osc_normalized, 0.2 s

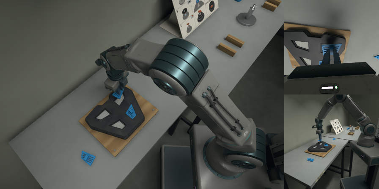R 499 -276 97, -1 0 -100, -46 -89 1, 11. Base. Camera 367 167 843, 3 -49 -87, -100 -5 -1

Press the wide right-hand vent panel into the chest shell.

[0.023, 0.052, -0.030, -0.002, 0.002, -0.217, 1.00, 0.000, 0.000, 0.000]
